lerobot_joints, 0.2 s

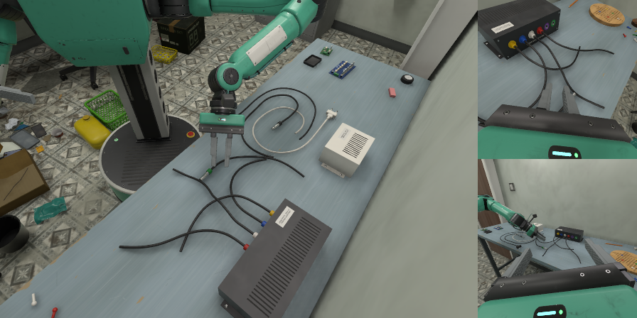R joints 34 26 -14 123 -94 61 -32, 541 -69 244, 30 95 -7, 94 -28 20, 110. L joints 108 77 -121 130 -140 46 64, 568 340 66, 74 -13 -66, -18 -98 0, 22. Torso joints 507. Camera 963 318 602, -59 10 -80, 13 99 3
{"right_j1.pos": 34.0, "right_j2.pos": 25.6, "right_j3.pos": -14.3, "right_j4.pos": 122.7, "right_j5.pos": -94.1, "right_j6.pos": 61.2, "right_j7.pos": -31.9, "right_grip.pos": 100, "left_j1.pos": 108.1, "left_j2.pos": 77.4, "left_j3.pos": -121.4, "left_j4.pos": 129.6, "left_j5.pos": -140.3, "left_j6.pos": 45.8, "left_j7.pos": 64.2, "left_grip.pos": 20, "t1.pos": 507.5}

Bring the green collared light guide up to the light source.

{"right_j1.pos": 33.9, "right_j2.pos": 25.7, "right_j3.pos": -14.3, "right_j4.pos": 122.6, "right_j5.pos": -94.1, "right_j6.pos": 61.1, "right_j7.pos": -32.1, "right_grip.pos": 100, "left_j1.pos": 106.3, "left_j2.pos": 82.6, "left_j3.pos": -120.0, "left_j4.pos": 131.8, "left_j5.pos": -134.1, "left_j6.pos": 40.6, "left_j7.pos": 51.0, "left_grip.pos": 20, "t1.pos": 508.5}
